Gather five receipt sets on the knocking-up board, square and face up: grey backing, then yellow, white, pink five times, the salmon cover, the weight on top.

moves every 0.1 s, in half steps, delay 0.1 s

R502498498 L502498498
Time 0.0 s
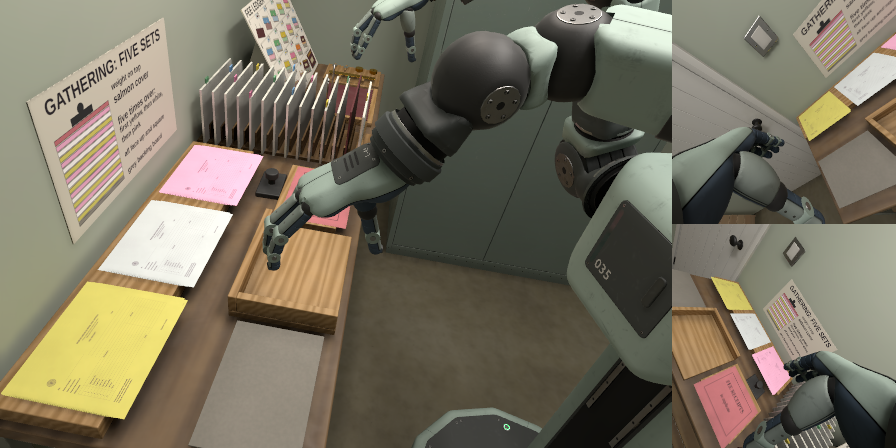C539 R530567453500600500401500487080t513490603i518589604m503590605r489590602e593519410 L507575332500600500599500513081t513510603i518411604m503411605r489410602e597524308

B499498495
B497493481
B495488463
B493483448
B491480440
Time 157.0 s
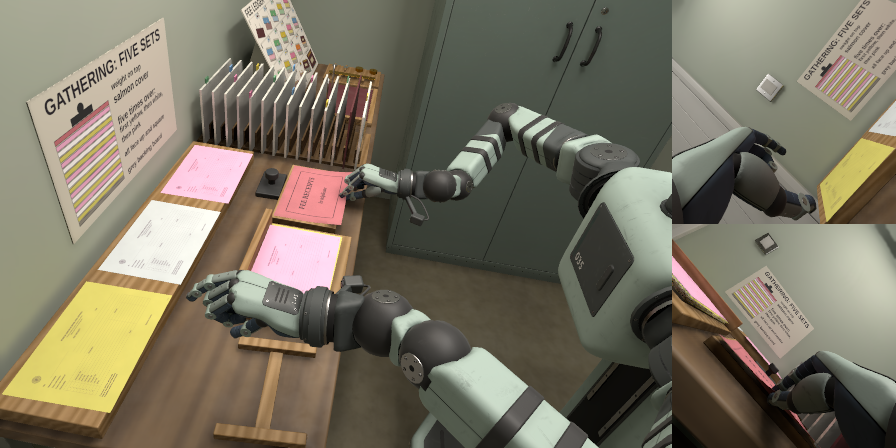C539 R523646456430571510430429510000t513535605i515545606m505537560r492534553e618615502 L478612338430570510570571490040t512497604i513425605m505463562r492466555e573595274

R502478498i500493498r500501498
R498462498
R496454500
R498468502
hold
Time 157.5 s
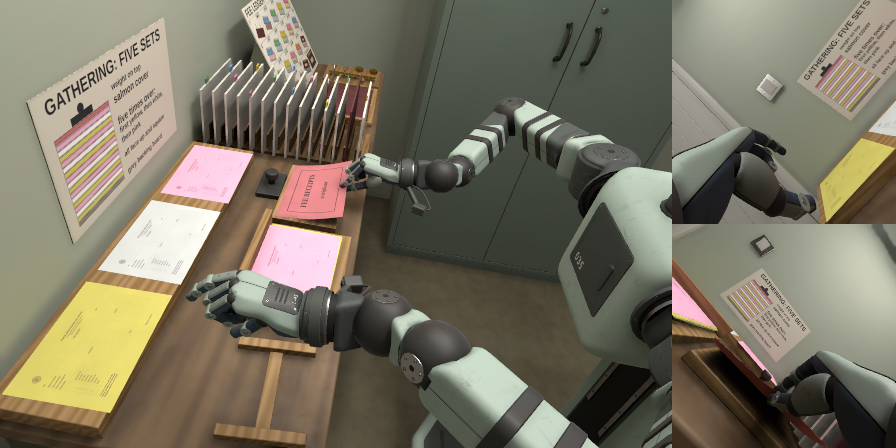C539 R522639456430571510430429510000t512534605i514544606m505537558r492535551e620611503 L478612338430570510570571490040t512497604i513425605m505463562r492466555e573595274

R502498500
hold
R500494500
R496476498502500504500
R490454495501500508500
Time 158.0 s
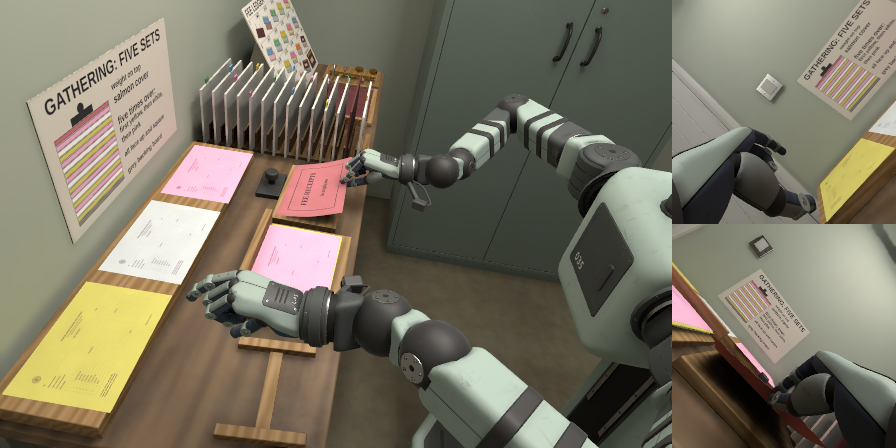C539 R522637456430571510430429510000t512534605i514544606m505537558r492535551e620610503 L478612338430570510570571490040t512497604i513425605m505463562r492466555e573595274

R483436485501500512500
R480426474503500514500e471490492
R479424458503500512500e457490489
R480428442501500512500
R483434429501500512500
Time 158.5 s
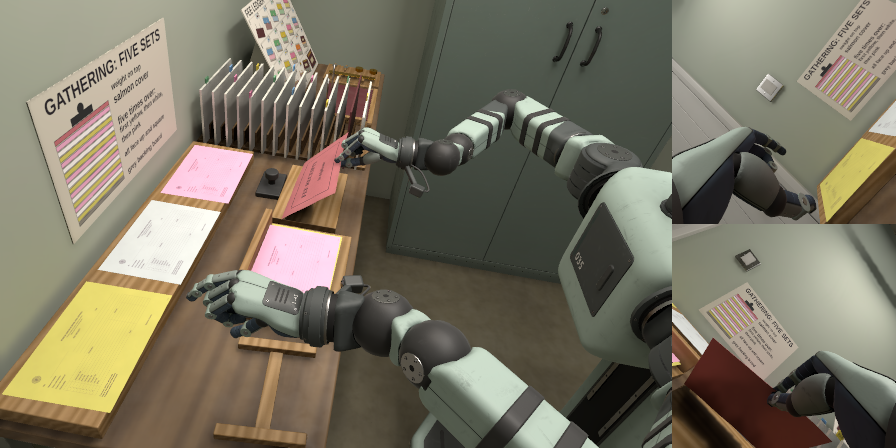C539 R516620451423563511437423509000t512534605i514543606m505537558r492535551e615606502 L478612338430570510570571490040t512497604i513425605m505463562r492466555e573595274

R484446423501500510500
R484456415501500508500
R487462411502500506500
R487470409502500504500
R487478407502500504500
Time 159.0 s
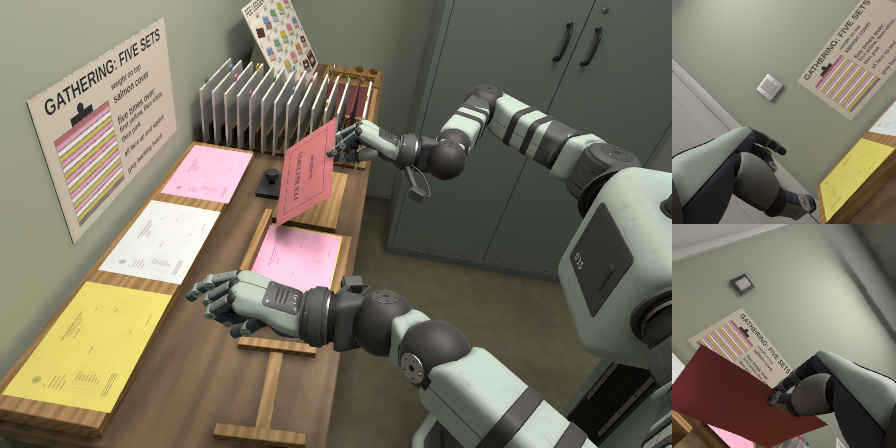C539 R511606429418556512444417508000t512534605i514543606m505537558r492535551e595602491 L478612338430570510570571490040t512497604i513425605m505463562r492466555e573595274

R489484409500500504500
R490492413
R492504419500500502500
R495518431
R499548458
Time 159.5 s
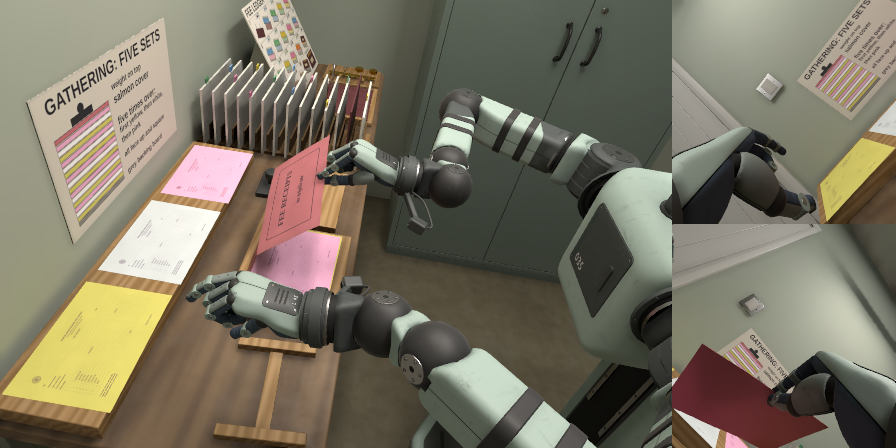C539 R507604405417554512446416508000t512534605i514543606m505537558r492535551e577597472 L478612338430570510570571490040t512497604i513425605m505463562r492466555e573595274

R505578484
R514584495498498498500
R523578492498498494500
R527576488499500490500
R529574488499500490500
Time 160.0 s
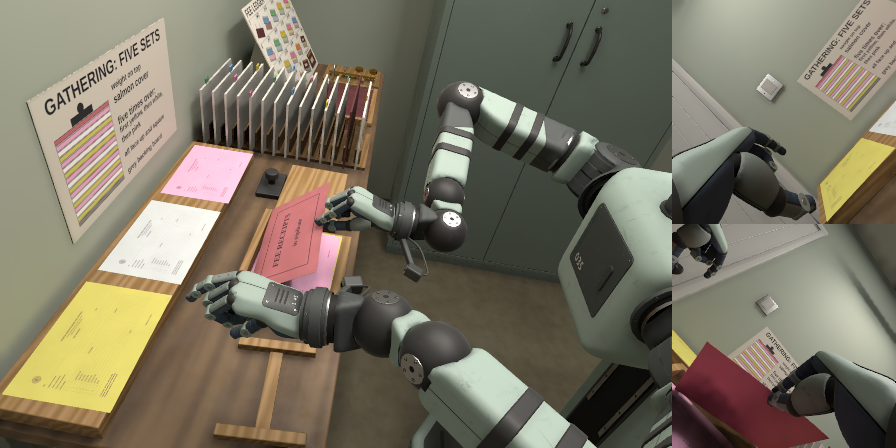C539 R509622398417555512445417508000t512534605i514543606m505537558r492535551e573591461 L478612338430570510570571490040t512497604i513425605m505463562r492466555e573595274

R525566492499500490500
R519556493499500490500
R510546495499502490500
R504534494499500492500
R498512498499500488500t501505499i501497499m500500501r500499501
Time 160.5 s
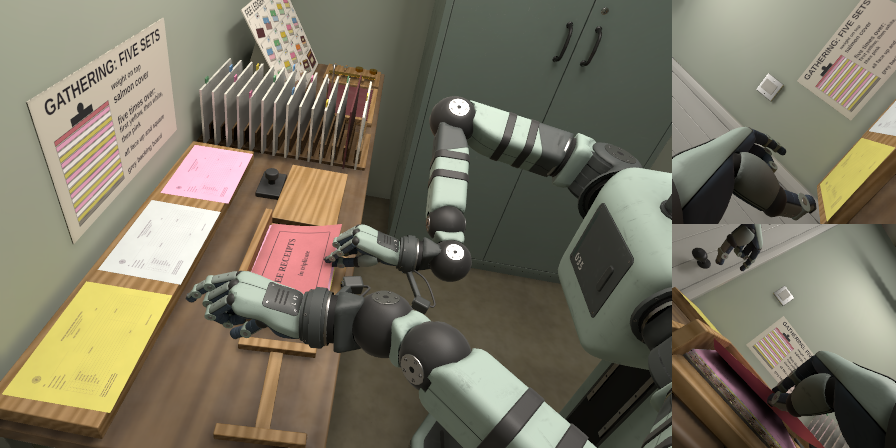C539 R514639395423563511438422509000t512534605i514543606m505537558r492535551e570597457 L478612338430570510570571490040t512497604i513425605m505463562r492466555e573595274

R492494501497500484500t500503499i500498499m500500503r500499503
R492492503495500480500t501498500i500503500m500500504r500499504
R496494504497500480500t501493499i499507499r500500504
R500498504497500484500t501491499i499510499m500500502
R506498502497500488500t501492499
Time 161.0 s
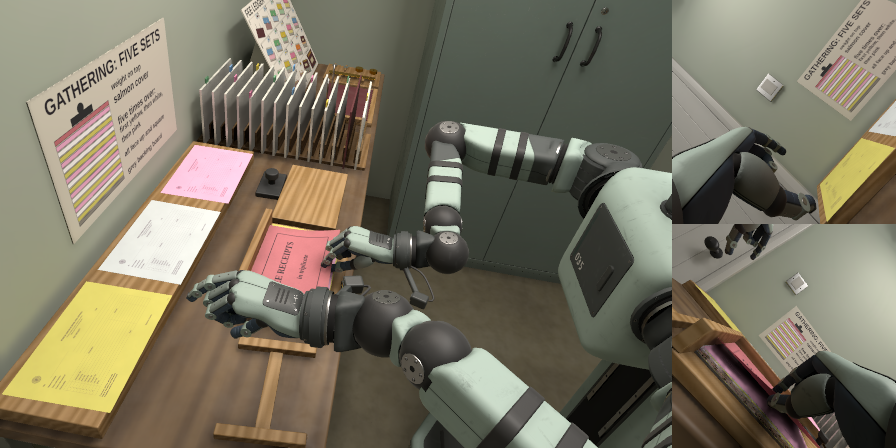C539 R513641395435576510425435511000t513530605i514548605m505537562r492534555e574618463 L478612338430570510570571490040t512497604i513425605m505463562r492466555e573595274

R514498501499500492500t500497500i499504501
R520498499500500498500
R516498501
Rt500501500i500499500
hold
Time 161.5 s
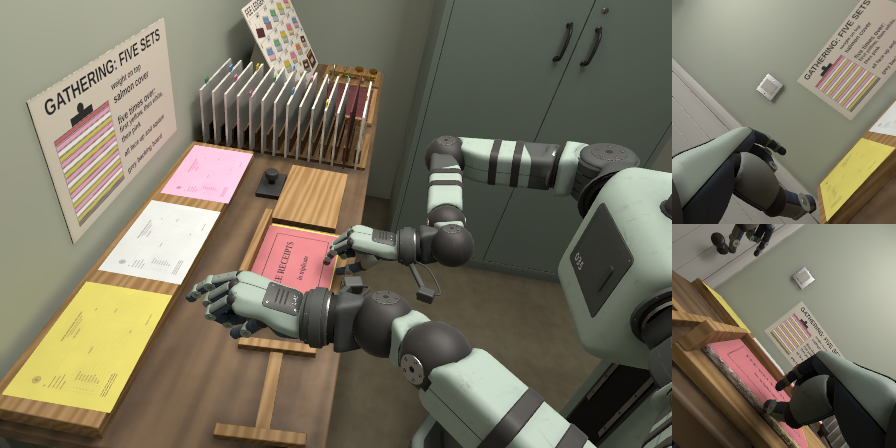C539 R516641395439579509422438511007t513525604i513554606m505537562r492534556e575621464 L478612338430570510570571490040t512497604i513425605m505463562r492466555e573595274

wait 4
R502498502
hold
hold
R508508503
R512516503
R506514502
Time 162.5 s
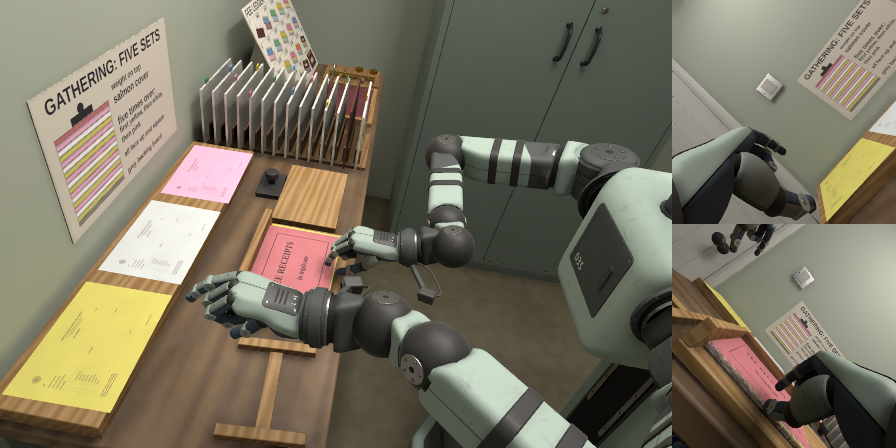C539 R517642395439579509422438511006t513526604i513553606m505537562r492534556e575620464 L478612338430570510570571490040t512497604i513425605m505463562r492466555e573595274

R494508502
R490504503
R490502503
R494502502
R502502502
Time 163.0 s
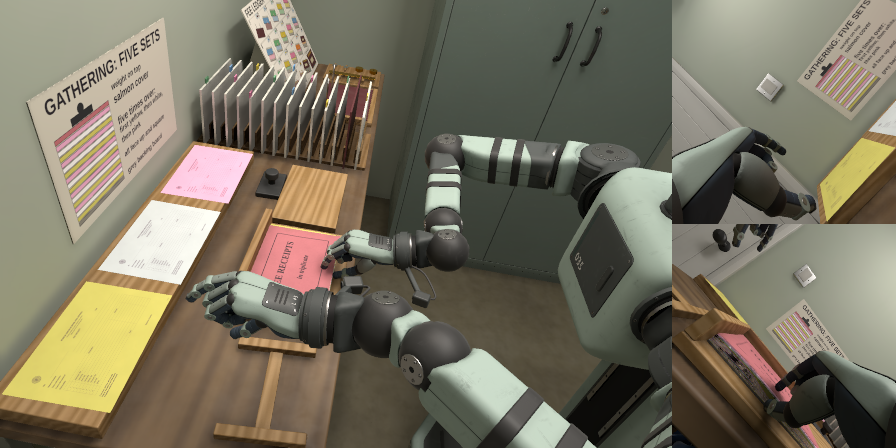C539 R515644395439579509422438511007t513525605i513553606m505537562r492534556e575620464 L478612338430570510570571490040t512497604i513425605m505463562r492466555e573595274

R511496511500500502500
R518486523500500504500
R513474545501500508500
R501470566501500512500
R484470579501500514500
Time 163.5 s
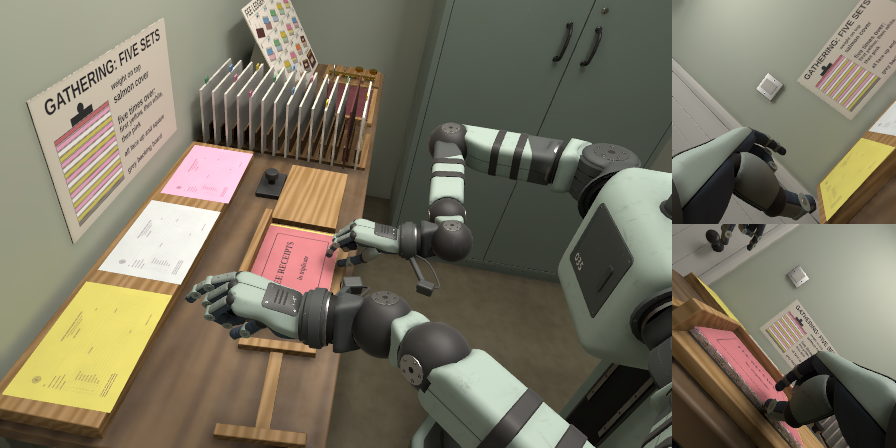C539 R517640402436576510425435511006t513526604i513553606m505537562r492534556e576616469 L477612338430570510570571490040t512497604i513425605m505463562r492466555e573595274

R468476586503500514500
R453488587503500510500
R446500580502500506500
R454518557500500502500
R465528536498500498500
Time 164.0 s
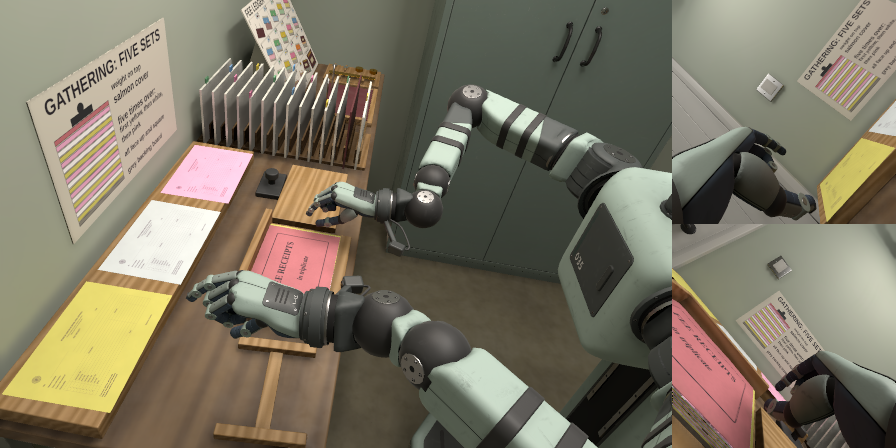C539 R505637424428569511432428510006t513526604i513553606m505537562r492534556e585599482 L478612338430570510570571490040t512497604i513425605m505463562r492466555e573595274

R479532516498500494500e500528502
R492528505498500494500
R498516494
R501502486
R501498486
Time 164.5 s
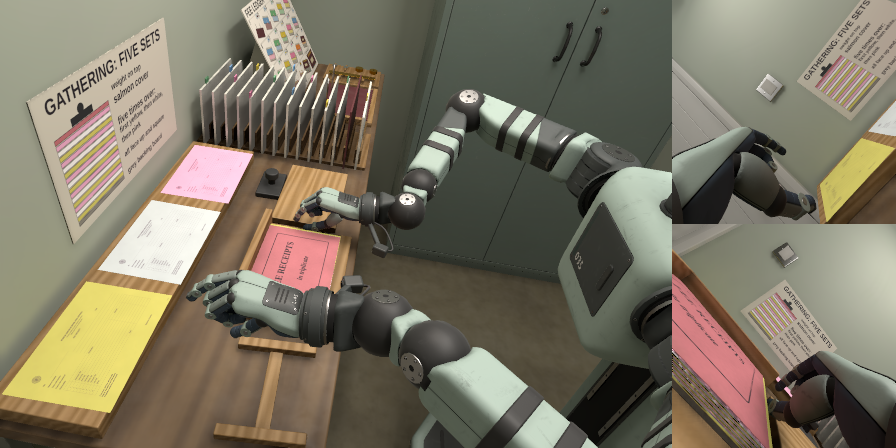C539 R501644426431572510429430510006t513526604i513553606m505537562r492534556e585601481 L478612338430570510570571490040t512497604i513425605m505463562r492466555e573595274

R501500488
R501502492
hold
R504496506502496502500
R505484516502492506500
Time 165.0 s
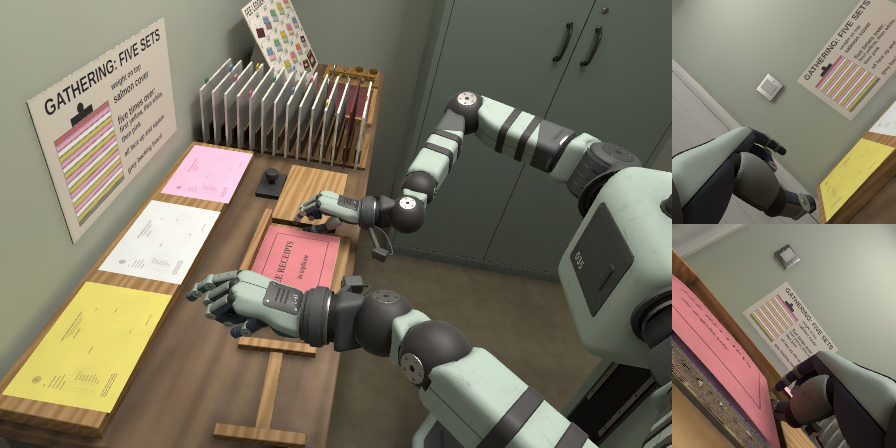C539 R501644424431572510429430510005t511527604i513553606m505537562r492534556e583602480 L478612338430570510570571490040t512497604i513425605m505463562r492466555e573595274

R508464529501492508500
R513448537500492506500
R515446541500490504500
R513454541500490504500
R510474527
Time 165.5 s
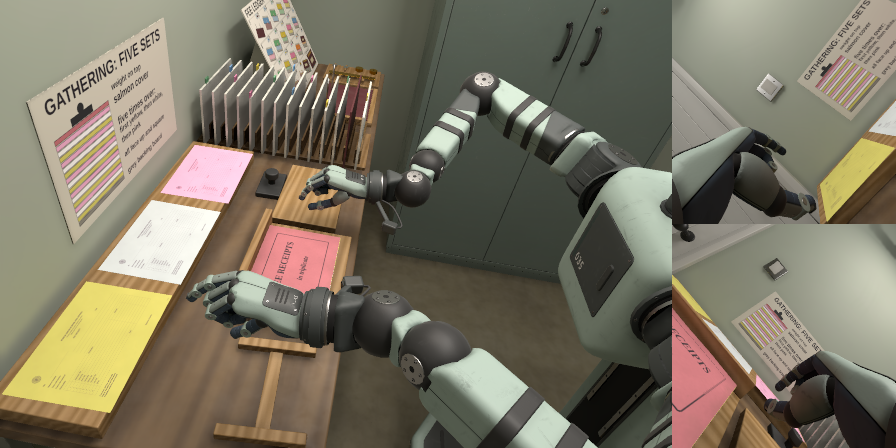C539 R503633433427568504432426503006t513526604i513553606m505537562r492534556e591593487 L478612338430570510570571490040t512497604i513425605m505463562r492466555e573595274

R505490510
hold
hold
hold
Rt500496501i500505501m500500503
Rt500485502i499517502m499504518
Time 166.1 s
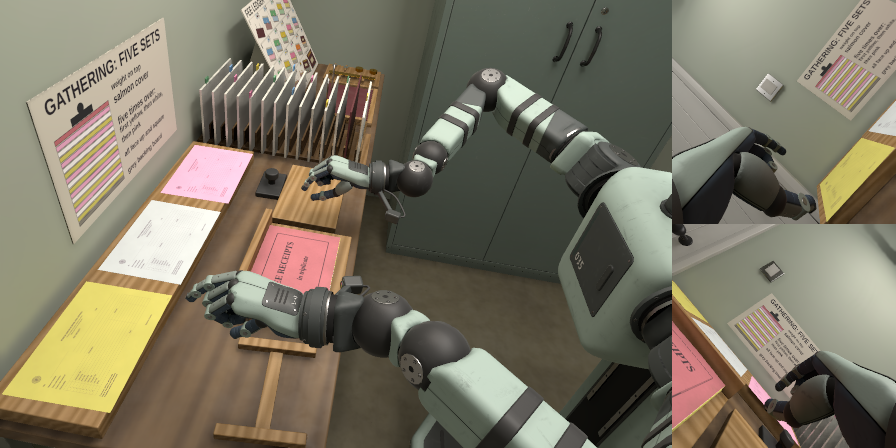C539 R503631435426567503433426503006t513526604i513553606m505537562r492534556e595592490 L478612338430570510570571490040t512497604i513425605m505463562r492466555e573595274

Rt500473501i504528500m498522536
Rt500469498i505527498m498541538
Rt500477497i504520497m499547524
Rt500487497i505510498m502531507
Rm502517500
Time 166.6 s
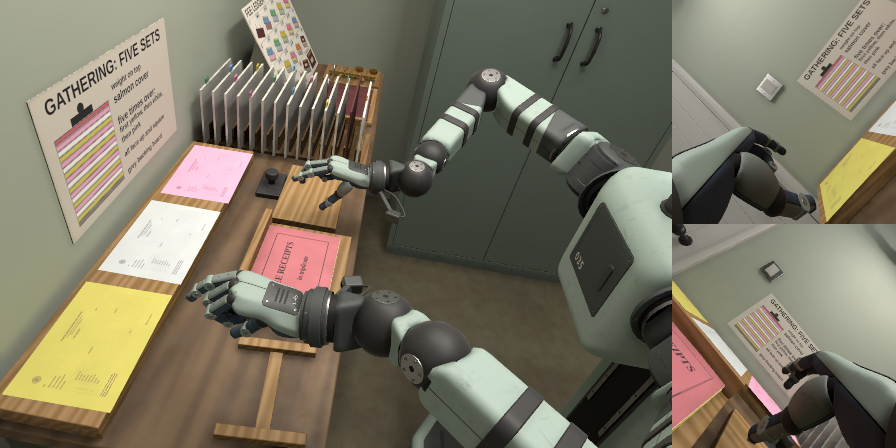C539 R503631435426567503433426503071t513495605i517585605m503572606r492534556e595592490 L478612338430570510570571490040t512497604i513425605m505463562r492466555e573595274

hold
hold
hold
R489488517500498496500t500507502i500498501m500499500
R475476538501494490500t500510502i500495501m500495500
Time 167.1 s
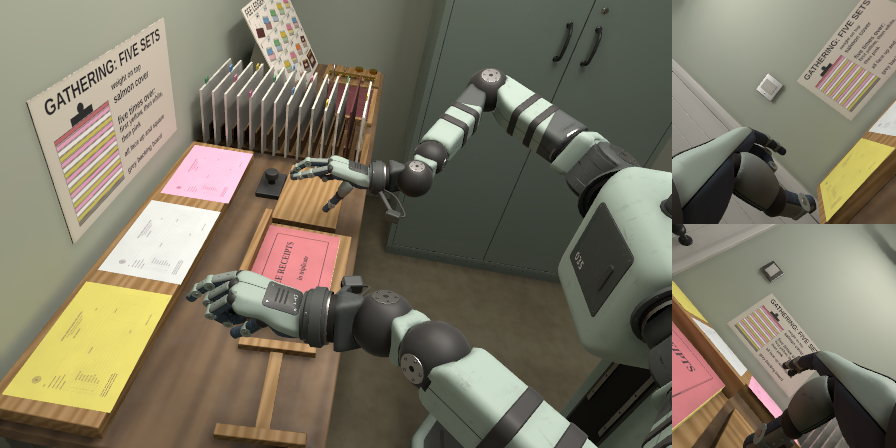C539 R503631435426567503433426503080t513490603i520589604m505589606r492534556e595592490 L478612338430570510570571490040t512497604i513425605m505463562r492466555e573595274

R468472552499494484500t500512501i500492501m500492500
R466474560500496476500t500512500i500490500m500490500
R466478560500498472500t500509500i500490500m500489500e502480496
R468484554498500470500t500509500i500490500m500489500
R472492548498502470500t500505500i500490500m500489500
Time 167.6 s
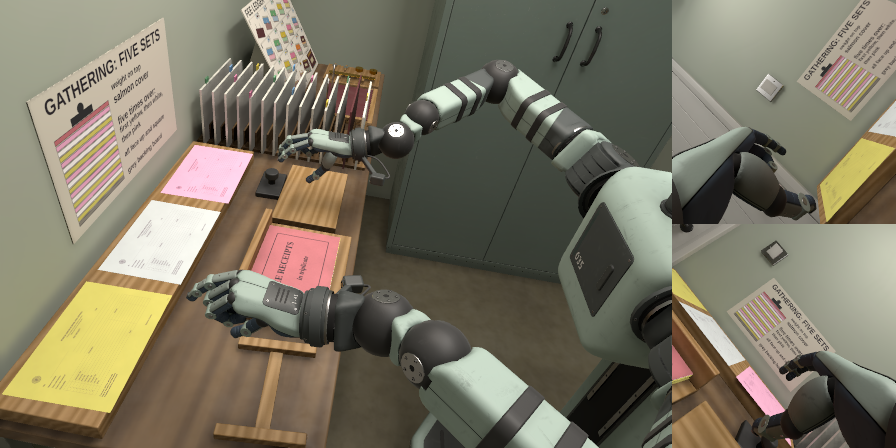C539 R495625448439579500421439500059t513505605i520576606m505578606r492534556e600588492 L478612338430570510570571490040t512497604i513425605m505463562r492466555e573595274

R475494544500502470500t500505500i500496500m500495500
R475500540502504470500i500496500m500495500
R477504534500504470500t500506499m500497499r500500499
R480512531500506470500t500499500i500499500m500499500r500499500
R482514529500506470500t500499500i500499500m500499500
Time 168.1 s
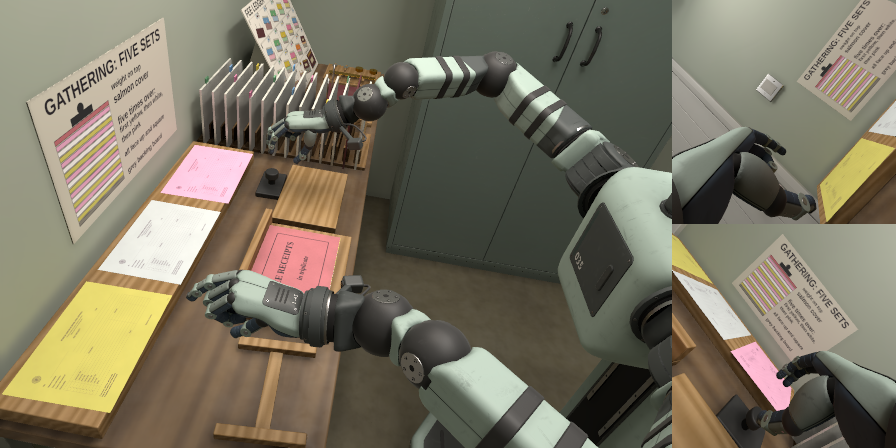C539 R488625460464593500407464502042t513513605i520567606m505567605r492534556e593582485 L478612338430570510570571490040t512497604i513425605m505463562r492466555e573595274

R484518521500506472500
R487522515500508476500
R491520509499508482500r500501500
R498516506499506488500
R502508504
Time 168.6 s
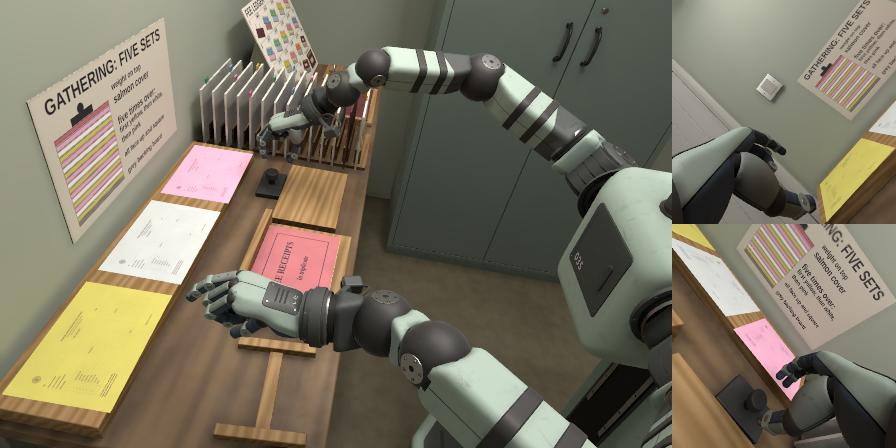C539 R484631466487599501401487508041t513512605i520566606m505566605r492533556e583580473 L477612338430570510570571490040t512497604i513425605m505463562r492466555e573595274

hold
hold
hold
R494520502500502500500
R488540503500504500500
